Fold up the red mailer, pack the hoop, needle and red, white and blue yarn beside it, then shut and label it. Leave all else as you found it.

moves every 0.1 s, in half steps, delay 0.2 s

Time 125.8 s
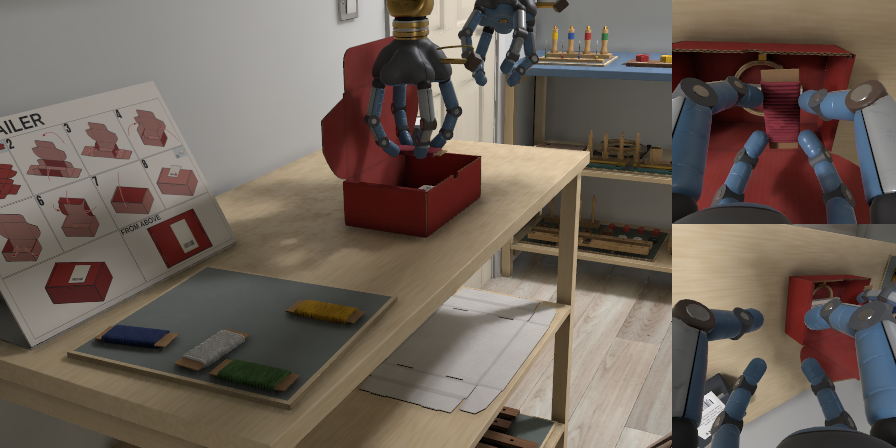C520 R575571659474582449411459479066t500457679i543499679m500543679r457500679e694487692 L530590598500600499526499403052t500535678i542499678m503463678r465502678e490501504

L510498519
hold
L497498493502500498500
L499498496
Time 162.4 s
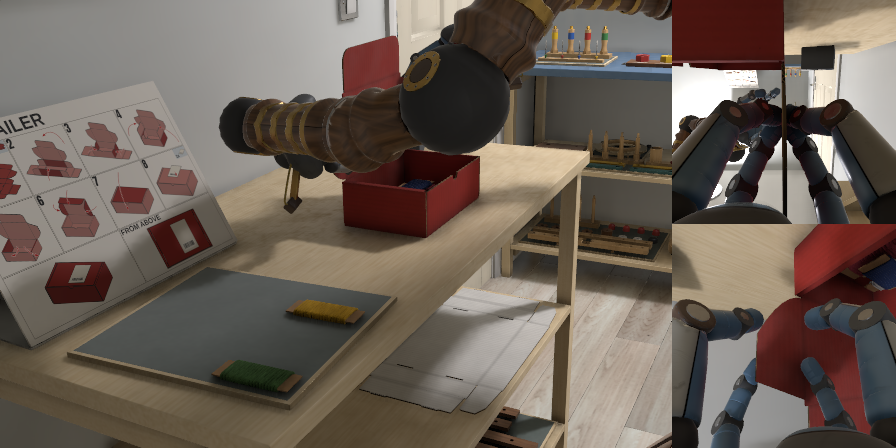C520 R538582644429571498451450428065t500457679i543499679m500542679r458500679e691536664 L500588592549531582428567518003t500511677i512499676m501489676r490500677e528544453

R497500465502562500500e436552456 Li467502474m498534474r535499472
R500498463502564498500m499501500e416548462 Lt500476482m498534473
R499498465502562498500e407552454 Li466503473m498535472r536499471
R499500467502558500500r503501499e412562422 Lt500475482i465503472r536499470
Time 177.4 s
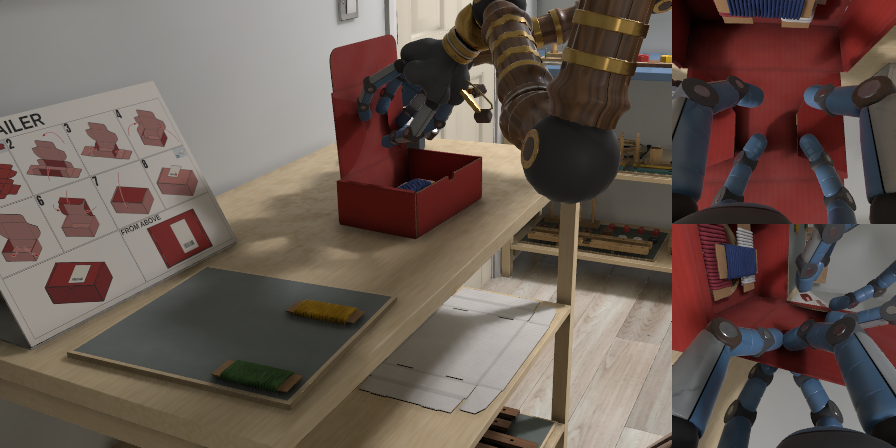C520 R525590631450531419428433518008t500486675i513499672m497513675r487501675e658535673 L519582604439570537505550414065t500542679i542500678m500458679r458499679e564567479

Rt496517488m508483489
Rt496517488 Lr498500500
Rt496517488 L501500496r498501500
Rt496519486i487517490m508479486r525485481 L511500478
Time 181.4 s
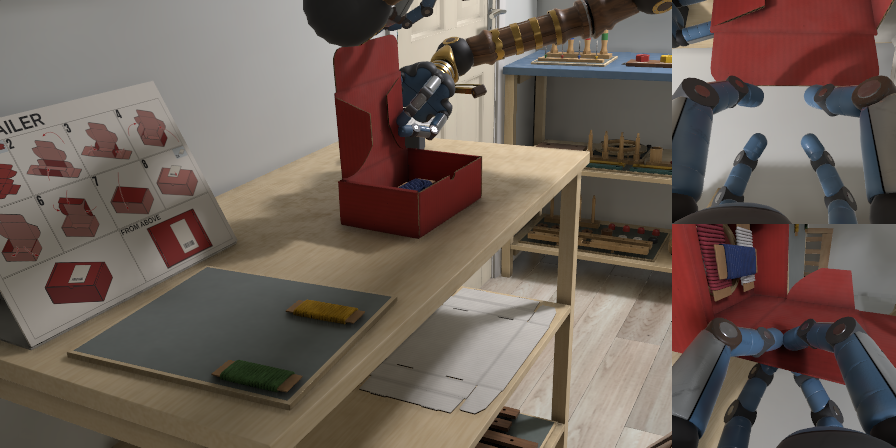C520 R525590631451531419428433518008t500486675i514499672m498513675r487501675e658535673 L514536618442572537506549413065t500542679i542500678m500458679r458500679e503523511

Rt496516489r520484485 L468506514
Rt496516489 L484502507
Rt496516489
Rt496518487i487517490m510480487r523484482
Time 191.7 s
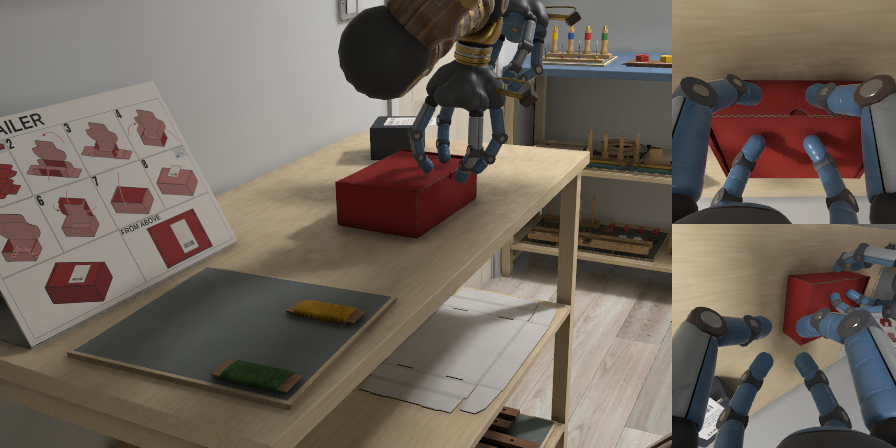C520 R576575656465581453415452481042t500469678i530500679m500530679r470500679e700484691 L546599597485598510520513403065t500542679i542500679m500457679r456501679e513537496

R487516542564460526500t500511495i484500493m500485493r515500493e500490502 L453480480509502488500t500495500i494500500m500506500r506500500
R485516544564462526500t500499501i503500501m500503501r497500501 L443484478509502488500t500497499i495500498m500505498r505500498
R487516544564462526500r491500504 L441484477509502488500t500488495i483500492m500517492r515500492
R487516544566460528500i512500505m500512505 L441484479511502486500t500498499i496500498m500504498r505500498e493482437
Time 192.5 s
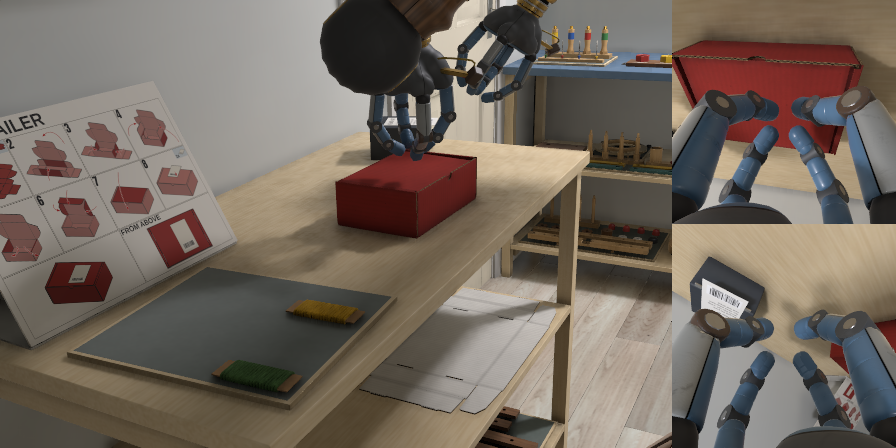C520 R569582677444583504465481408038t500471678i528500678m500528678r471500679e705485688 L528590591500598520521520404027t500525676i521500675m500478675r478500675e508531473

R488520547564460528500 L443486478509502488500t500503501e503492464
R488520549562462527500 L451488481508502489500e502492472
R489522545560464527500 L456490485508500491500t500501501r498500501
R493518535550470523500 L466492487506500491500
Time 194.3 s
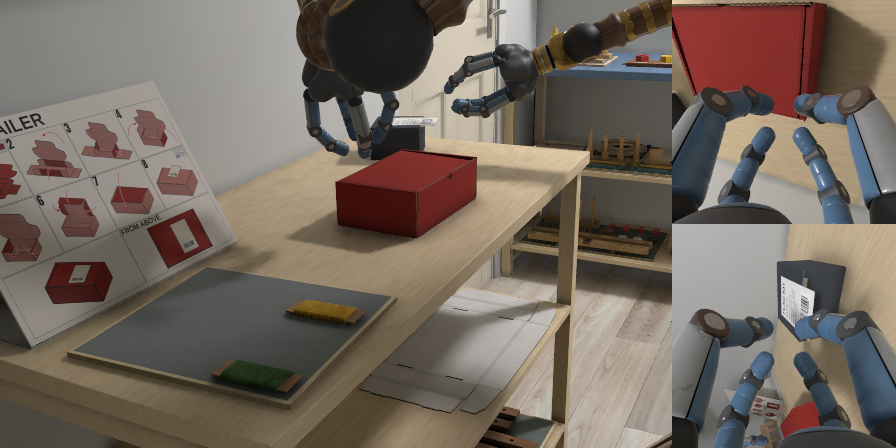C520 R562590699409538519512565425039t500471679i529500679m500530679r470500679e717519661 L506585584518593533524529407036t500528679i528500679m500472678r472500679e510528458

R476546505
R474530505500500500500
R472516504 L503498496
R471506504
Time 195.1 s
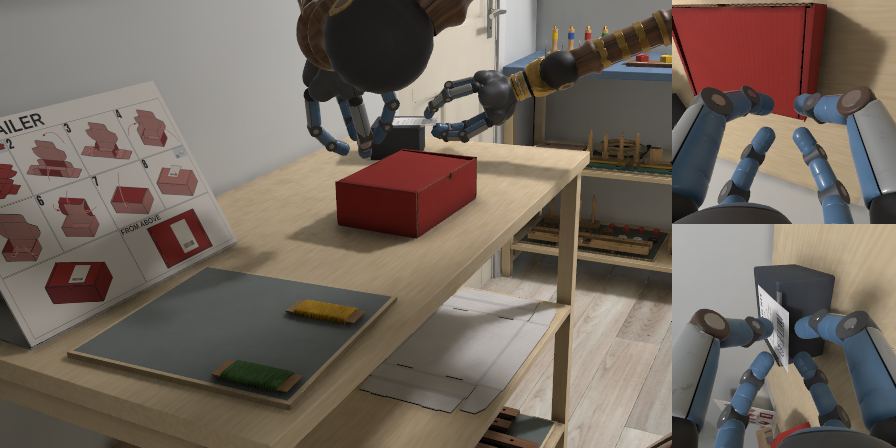C520 R550604702409537518512565425039t500471679i529500679m500530679r470500679e704531661 L506584584518593533524529407036t500528679i528500679m500472678r472500679e510528458

hold
Rt500502500i498500500m500497500r503500500
Rt500505500i495500500m500495500r505500500
Rm500495500r505500500
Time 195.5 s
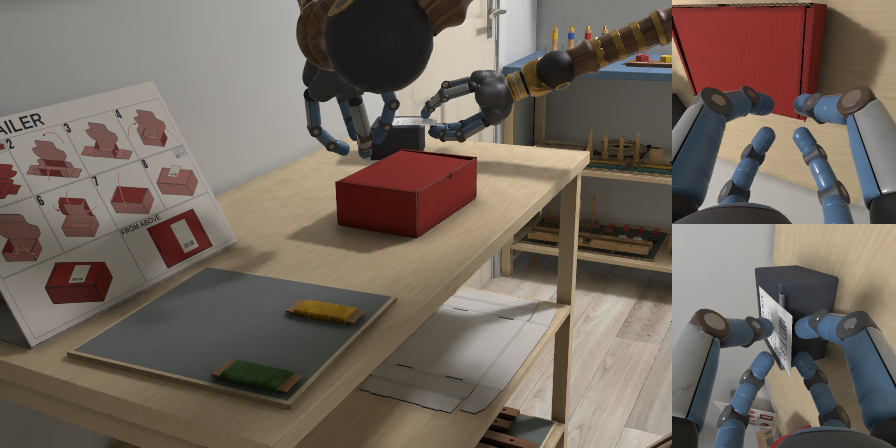C520 R550604702409537518512565425039t500471679i529500679m500530679r470500679e703531661 L506584584518593533524529407036t500528679i528500679m500472678r472500679e510528458

Rt500505500i495500500m500495500r505500500
Rt500505500i495500500m500495500r505500500
Rt500505500i495500500m500495500r506500500
Rt500505500i495500500m500495500r506500500
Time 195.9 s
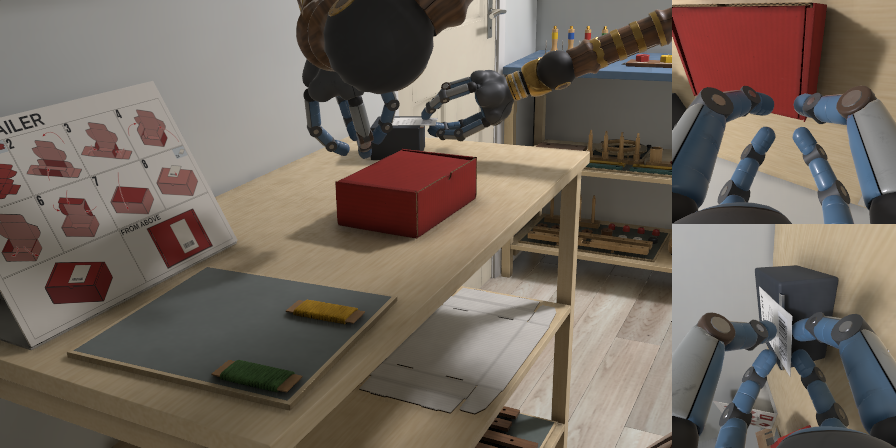C520 R549604702409538518512565425029t500476679i525500679m500525679r475500679e703531661 L506585584518593533524529407036t500528679i528500679m500472678r472500679e510528458

Rt500505500i495500500m500494500r506500500
Rt500505500i495500500m500494500r506500500
Rt500505500i494500500m500494500r506500500
Rt500505500i494500499m500494499r506500499
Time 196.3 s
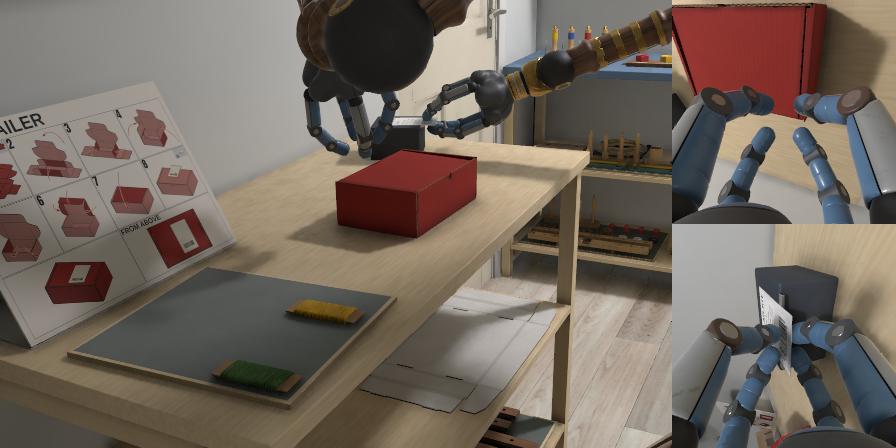C520 R549604702409537518512565425017t500483679i519500679m500519679r482500679e703531661 L506585584518593533524529407036t500528679i528500679m500472678r472500679e510528458

Rt500505500i494500499m500494499r507500499
Rt500500499i494500499m500498499r504500499
Rt500502499i498500499m500497499
Rt500506496i493500495m500492495r508500494
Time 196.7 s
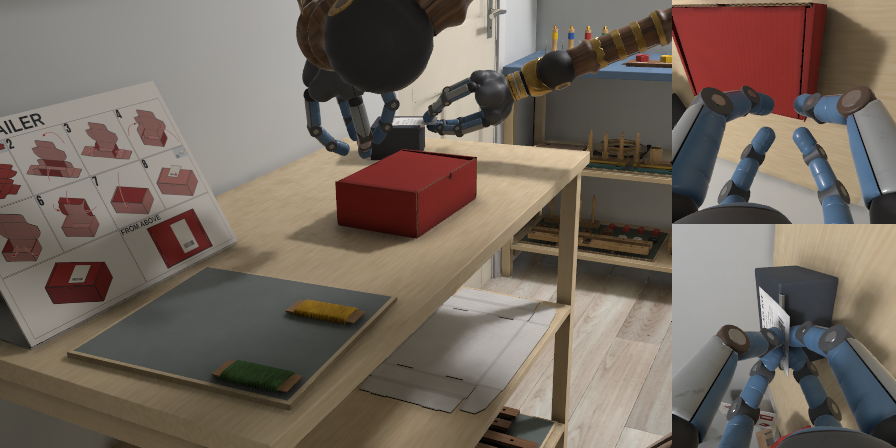C520 R550604702409537518512565425007t500487679i514500679m500514680r487500680e703531661 L506585584518593533524529407036t500528679i528500679m500472678r472500679e510528458

Rt500510495i488500492m500486492r514501492
Ri489500493m499488493r512501493
R503494496i488500493r513501492
R503490496t500509495i487500493m499487493r515500492
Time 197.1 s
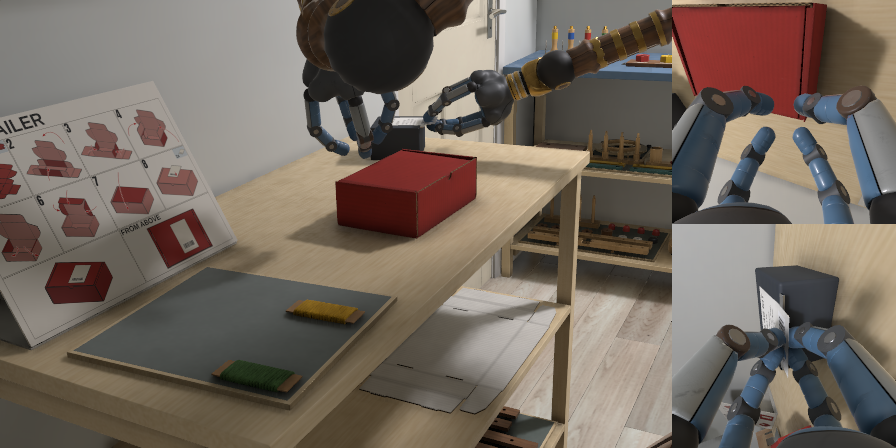C520 R549604702409537518512565425005t500488679i513500679m500512679r488499679e703531661 L506585584518593533524529407036t500528679i528500679m500472678r472500679e510528458

R505486497t500510494i486500492m500486492r516500491
R511480496
R520470494
R526458491t500507496i491501495m500491495r511500493
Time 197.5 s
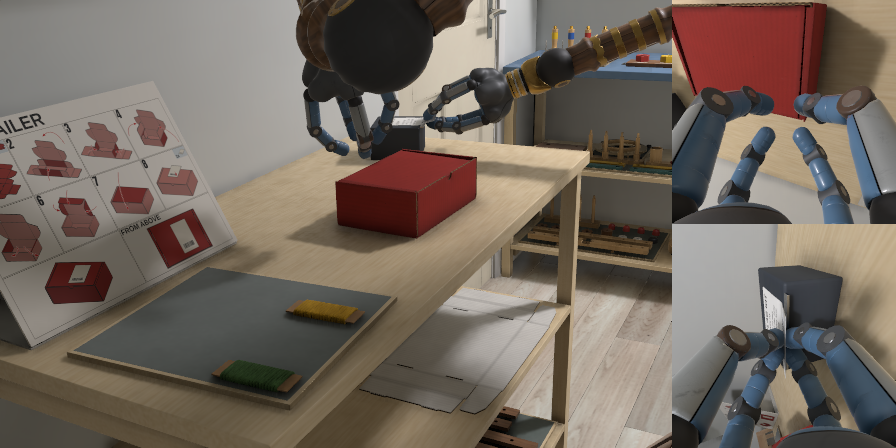C520 R549602702409537518512565425003t500489679i511500678m500511678r489500679e704530662 L506585584518593533524529407036t500528679i528500679m500472678r472500679e510528458

R533446491
R535438487
R529436467500500498500m500490494
R517440446499504496500t500508496i489500494m500489494r513500493
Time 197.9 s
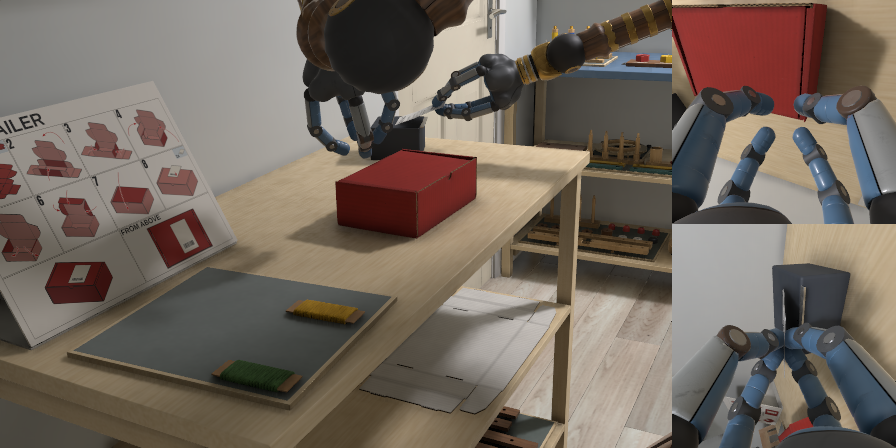C520 R555594701409538519512565425002t500489678i511500678m500511678r489500679e711523664 L506584584518593533524529407036t500528679i528500679m500472678r472500679e510528458

R494456421496508491500t500509495i488500493m500487493r515500492e507472516
R474472401495510487500t500510494i487500492m500487492r515500491
R465482393495512487500
R465484395495512487500
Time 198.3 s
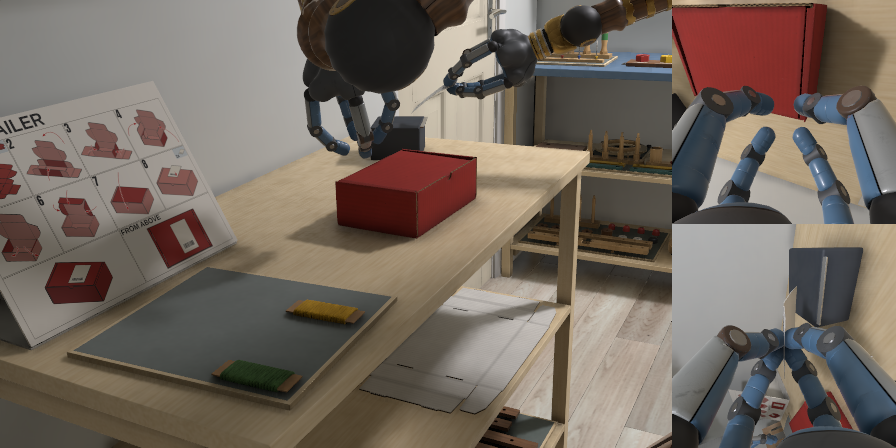C520 R559582690412542521512564424002t500489679i511500678m500511678r489500679e717513666 L506584584518593533524529407036t500528679i528500679m500472678r472500679e510528458

R465484395495510487500t500509495r515500491
R465482395495512487500e418532530
R465484395495512487500e405542525
R463484394495512487500e399562503
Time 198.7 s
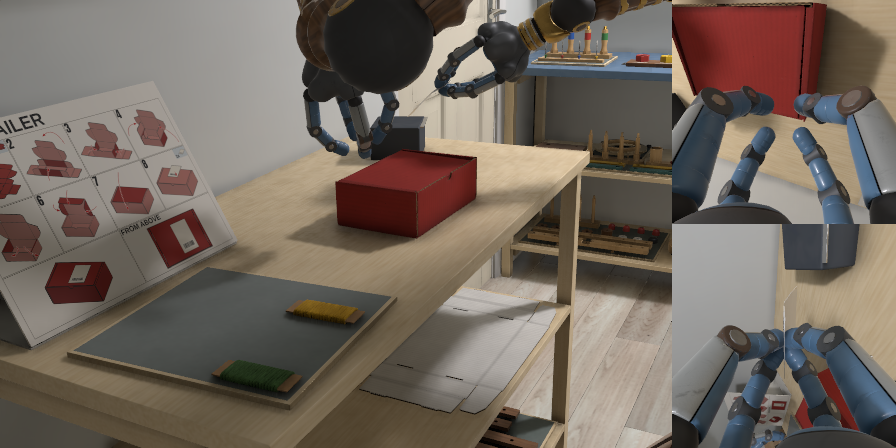C520 R551578667419551527511559420002t500489678i511500678m500511678r489500679e708518670 L506585584518593533524529407036t500528679i528500679m500472678r472500679e510528458

R463484394495512487500i488500493r516499490e393580482
R465484395495512487500e389588464
R465484395495512487500e383592445
R463484394495512485500e379592425
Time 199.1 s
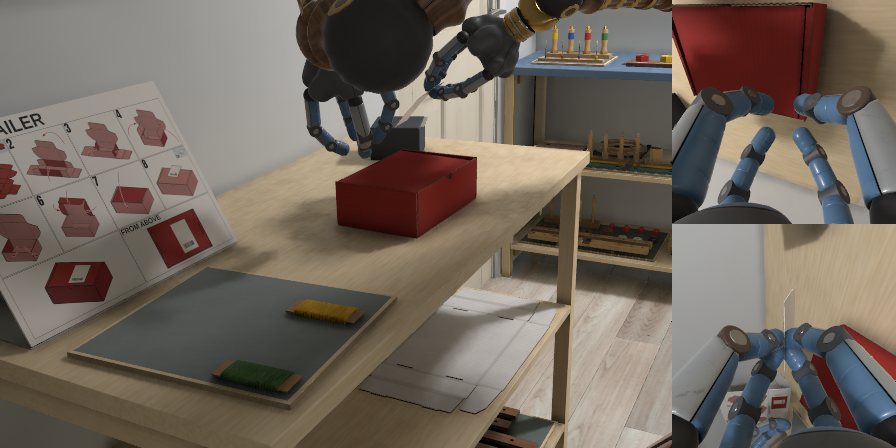C520 R544575644427561532509555417002t500489678i511500678m500511678r489500679e687531671 L506585584518593533524529407036t500528679i528500679m500472678r472500679e510528458

R465486396495512487500e380588407
R466488399497512487500e389582395
R471500414496512489500e411566398
R479510432498510491500e438546414
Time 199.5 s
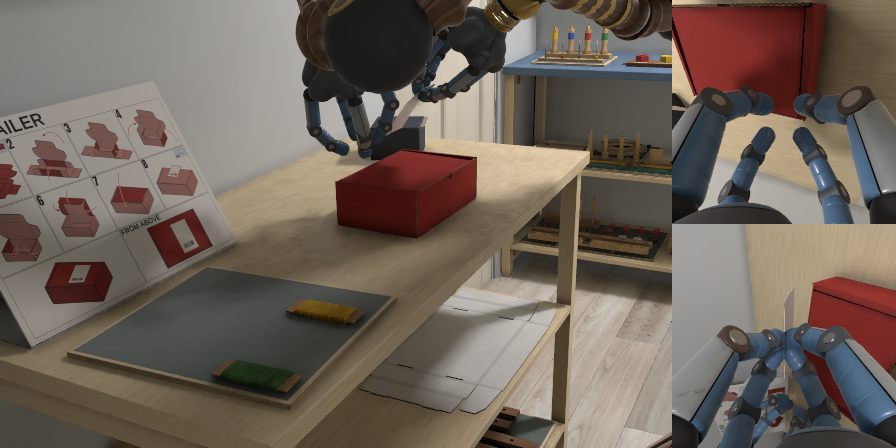C520 R536572622437569535507550414002t500489678i511500678m500511678r489500679e663550656 L506585584518593533524529407036t500528679i528500679m500472678r472500679e510528458

R490510461499504496500t500508495i490501494m500490494r514499491e468524448
Rt500506497i493501496m500492496r512499493
R502500502t500507496i492500496m500491495r511500494
hold
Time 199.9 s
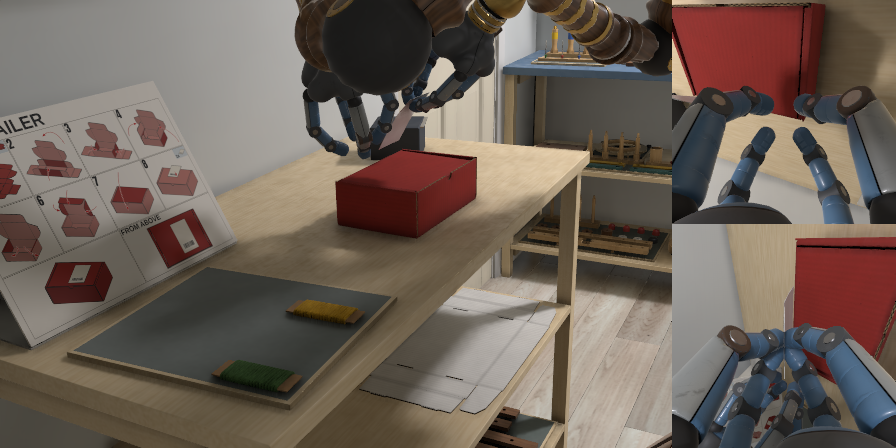C520 R532573606444575537506547412002t500489678i511500678m500511678r489500679e648561638 L505585584518593534524529407036t500528679i528500679m500472678r472500679e510528458

Rr511500494
Ri491500495
R502506498
R502520500
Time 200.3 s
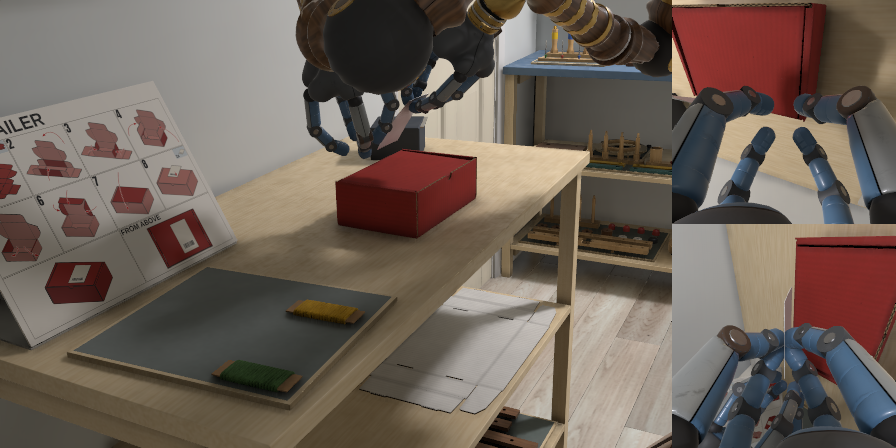C520 R531574607444574537505547412003t500489678i512500678m500511678r489500679e649561638 L506585584518593533524529407036t500528679i528500679m500472678r472500679e510528458

R502530502
R504534503
R506532499
R514526493502498502500
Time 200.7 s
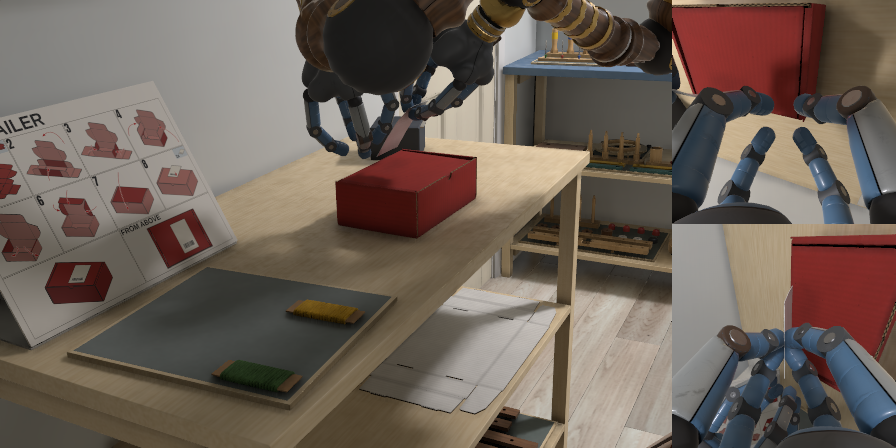C520 R531577607444574537505547412003t500489678i512500678m500511678r489500679e650560640 L505585584518593534524529407036t500528679i528500679m500472678r472500679e510528458

R519524490503498505500e516494513 L510502512495500503500
R519522490505500507500 L525508538488500508500
R519524490504500509500 L539512559481500512500
R518526492506500509500 L544514571479500514500
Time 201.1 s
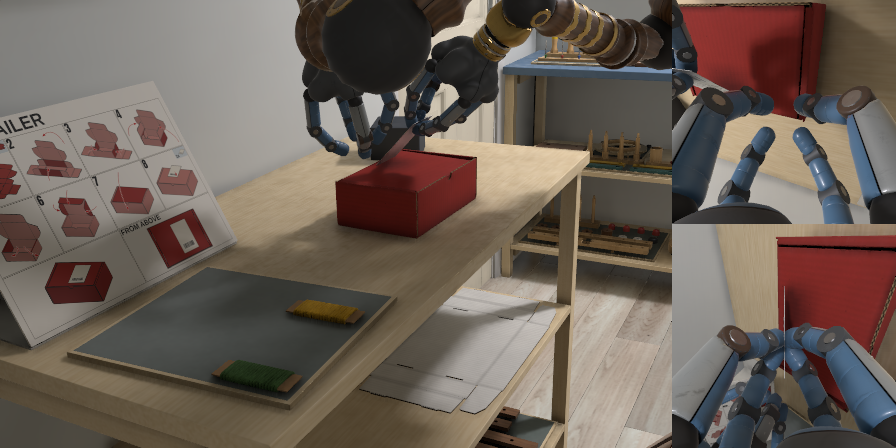C520 R533584606442573538505549413003t500489678i512500678m500511678r489500679e652558643 L506585585517593532523528407036t500528679i528500679m500472678r472500679e509528459

R520526494508500512500t500508496i492501496m499492496 L546514573478500516500e470480624
R519526490507500514500 L546514571478500516500e479476630
R516526491509500516500 L543514566479498514500e492480627
R514526491512500519500 L541518558481498514500
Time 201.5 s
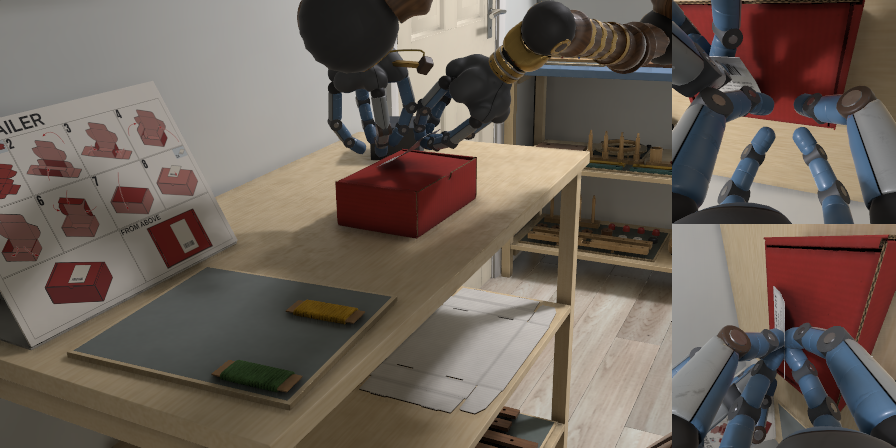C520 R537590604437566541501553415003t500489678i512500678m500511678r489500679e655556647 L514589599508598517521515403036t500528679i528500679m500472678r472500679e502525483

R510520492511500515500 L532522541485500511500
R505508495 L522530521
L511530504500500502500
R501500496500500500500 L507524495
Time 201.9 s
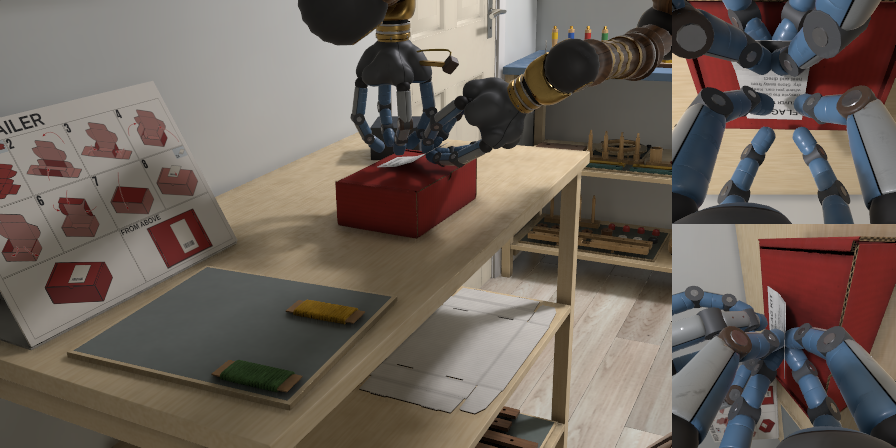C520 R539595602429554546493560420003t500490679i512501679m500512679r489500679e656555649 L522593611498600502521502402036t500528679i528500679m500472678r472500679e502522508

L503516495
Rt500507496m500491495 L501516496
Ri490500494m500489493r513500492 L502516498
Rt500509495i488499494m499487493r514500492 L502514498t500503502
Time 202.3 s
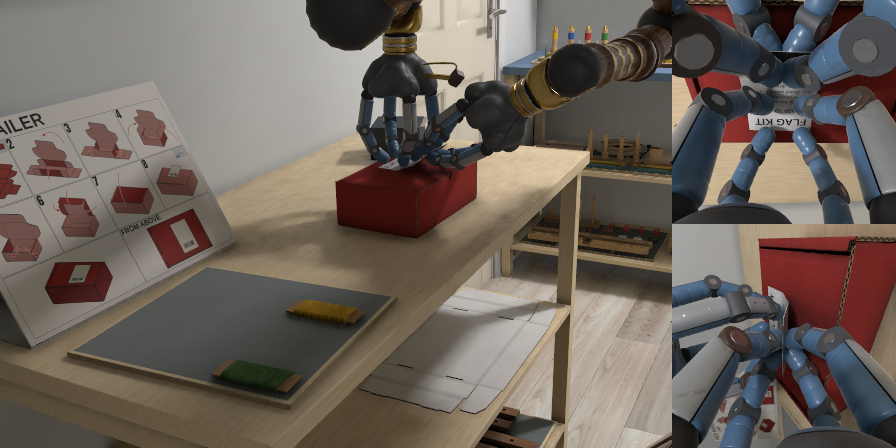C520 R539595602429553546493560420003t500489679i512501679m500512679r489500679e656555649 L524598612497600501521502402035t500526678i528500679m500472679r472500679e504524509

Rt500510494i487499492m499486492r515500490 Lt500504502
Lt500505503i502500502
Ri488499493r516500490 Lt500506503i503501502
R500500498500500500500 Lt500507503
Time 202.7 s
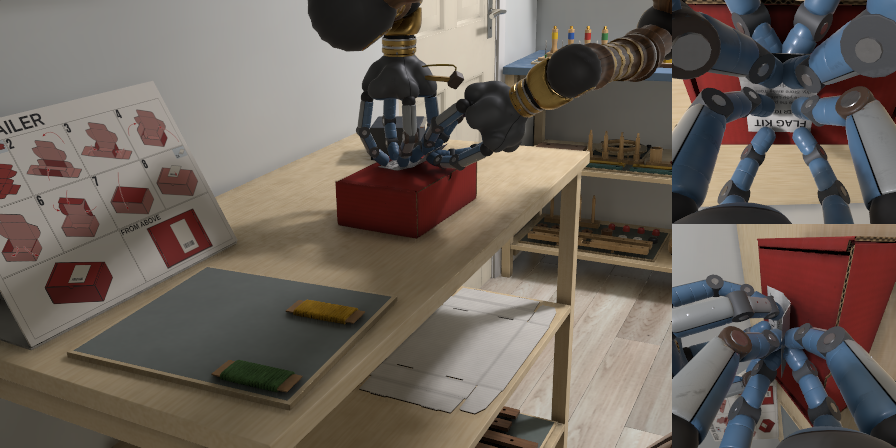C520 R539596602429553546493560420002t500490679i512501679m500512679r489500679e656555649 L524599612498600501521501402033t500525677i526500678m500472679r472500679e504524510

Lt500507504
Lt500508504i504500502
R500496500
Rt500506496i492499495m499491495r510500494 Lt500509504i505500503
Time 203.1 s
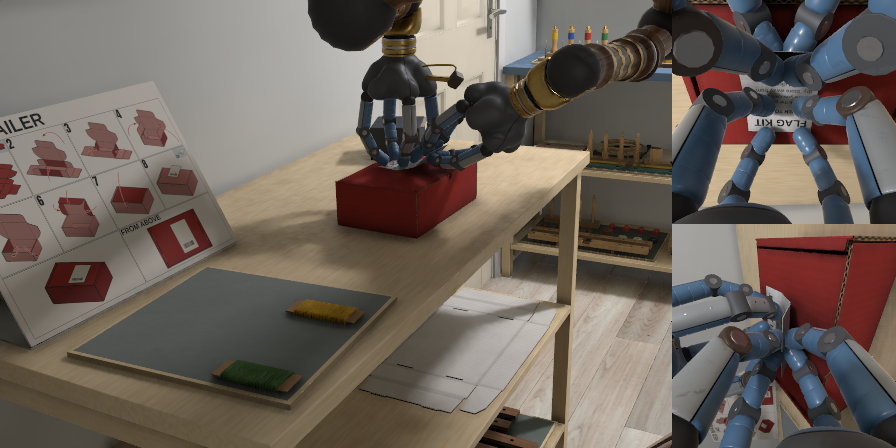C520 R539596602429554546493560420002t500490678i512501678m500512679r489500679e656555649 L524599612498600501521501402033t500525677i526500678m500472679r472500679e504524510

Rt500501499i498500499m500498499r502500499 Lt500510505
Rt500499500i501500500m500501500r499500500 Li506500503
Rt500499500i501500500m500501500r499500500 Lt500510505
Rt500495500i505498499m499504499r495500499 Lt500510505
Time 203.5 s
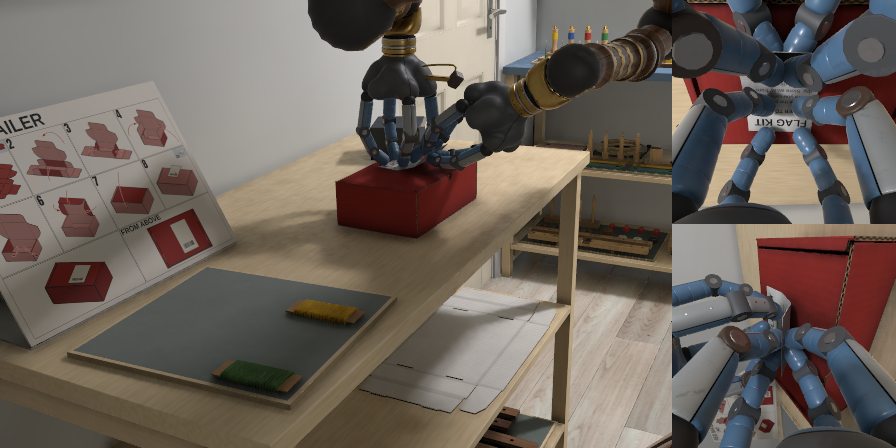C520 R539596602429554546493560420003t500489678i512501679m501512679r489500679e656555649 L524599612498600501521501402034t500526678i526500678m500472679r472500679e504524510

Rt500489500i510497499m498510498r490500499 Lt500511505i507499503
R503498496t500488500i514497499m498513498r488500500
Ri513496499m497513499 Lt500511504
Ri510496500m497510500 Lt500511504
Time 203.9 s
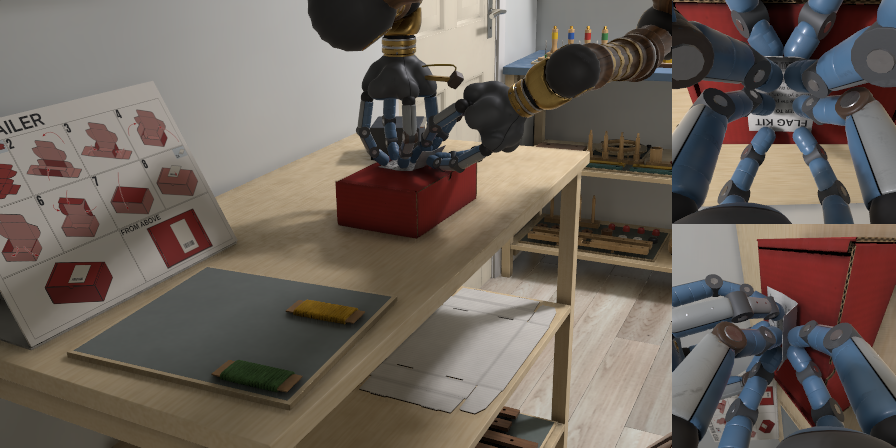C520 R539596603429554546493560420015t500483679i518503679m502518679r484500678e656555649 L524599612498600501521501402035t500526679i527501679m500472679r472500679e504524510

Ri504497501m499501501
Ri497500501m501497501 Lt500511504
Ri495501501 Lt500511504i507498502
Rm501497500
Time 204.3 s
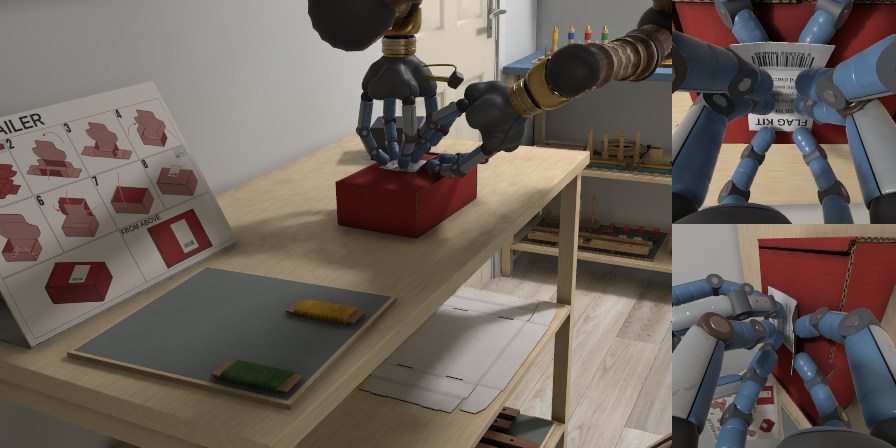C520 R539596602429553546493560420035t500475679i531499678m499530678r475500679e656555649 L524599612498600501521502402035t500527679i528501679m500472679r472500679e504524510

Ri497501500
Lt500512504
R503496496
R508496493
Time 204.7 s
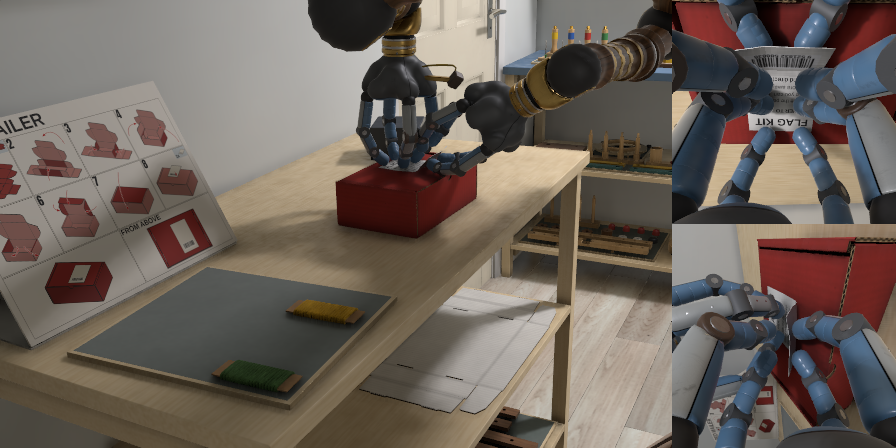C520 R539596602429554546493560420031t500475679i526500679m500526679r475500679e656555649 L524599612498600501521502402036t500527679i529500679m500472679r472500679e504524510

R515496489502500502500
R522498484 Li505498502
R526496481500500500500
R532486482e484488519
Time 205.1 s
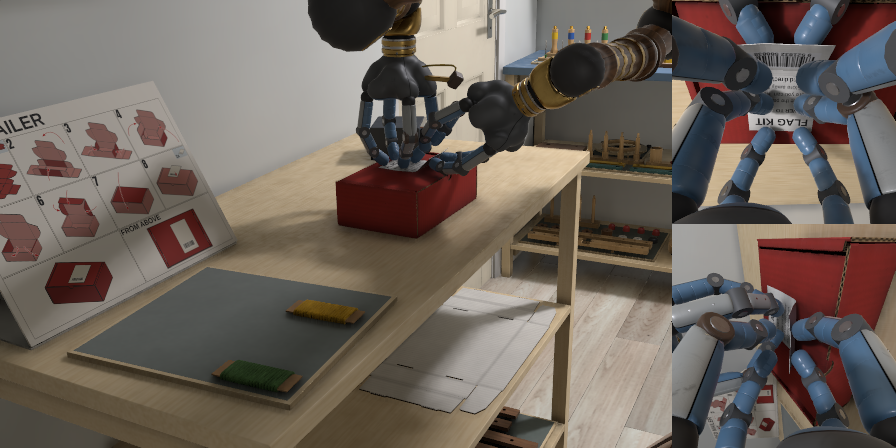C520 R541595601429553546493560420031t500475679i525500679m500526679r475500679e656554650 L524599612498600501521502402036t500528679i529500679m500472679r472500679e504524510

R545470489498502500500e458468546
R550458504488508498500e457460556 Lt500511504i504499502
R542460531465524491500e513476535
R534466554446538487500e561486519 L503508495t500510504
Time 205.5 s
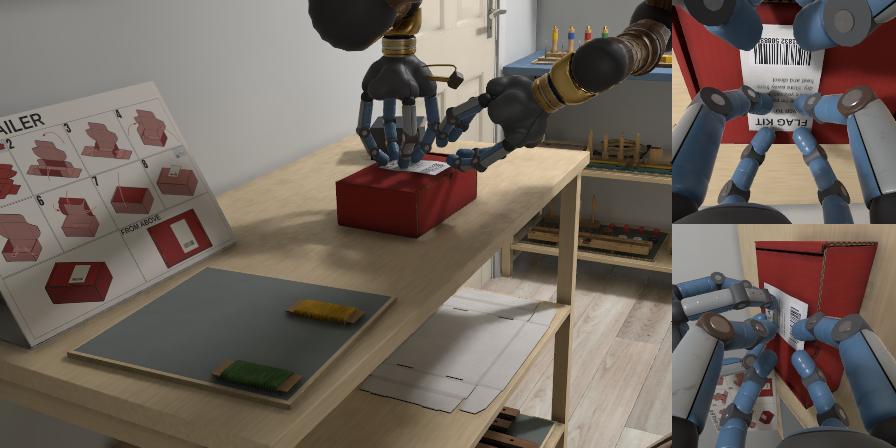C520 R549592598429553546492559420031t500475679i525500679m500526679r475500679e652551655 L524599612498600501521502402036t500528679i529500679m500472679r472500679e504524510

R530468561439542487500e555472532 L503500495
R528470563441542488500r499499500e536452554 L503494495
R526472561444540486500e543450550 L506490493t500505502i499500500
R526472561446538487500e571470521 L511486488t500498499i497501498
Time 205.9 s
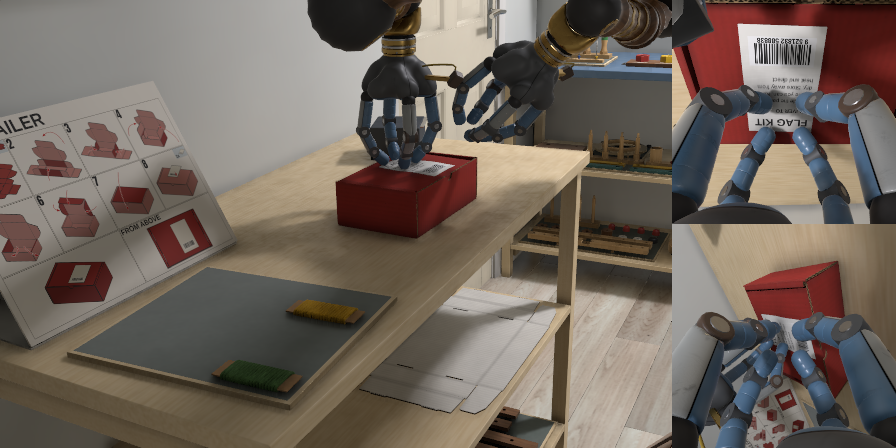C520 R557585608444573538475529408031t500475679i525500679m500526679r475501679e659545663 L524599612498600501521501402041t500533681i531499680m500472679r472500679e504524510

R526472561444538486500e592490491 L522486484t500492497i496501498
R530472563442540486500e591500474 L534492476t500491497
R529474565441540488500e581506466 L541498472
R529474567439542487500e565512463 L538504473
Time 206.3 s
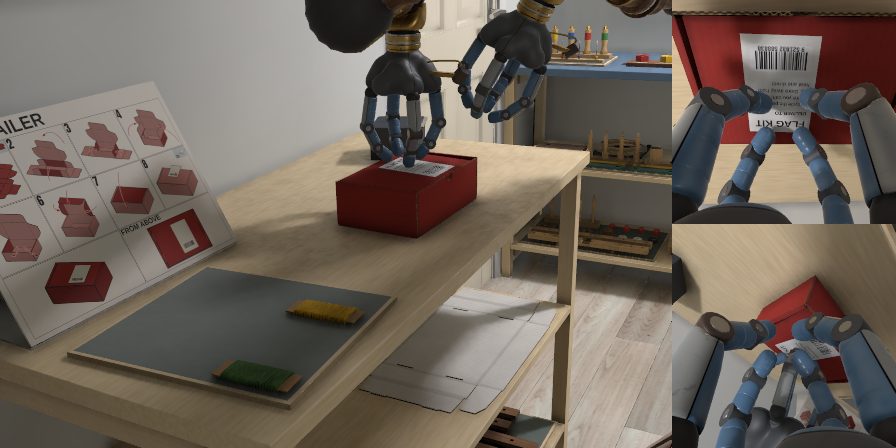C520 R564580621461591517449494414031t500475679i525500679m500526679r475500679e674538668 L526597610497600502521502402042t500534681i530500679m500472679r472500679e504524508

R528474569439542487500e549514461 L531508478
R530474572437544487500 L520512484
R531474574435544486500 L510514492
R528478563443538488500e523492497 L503514496
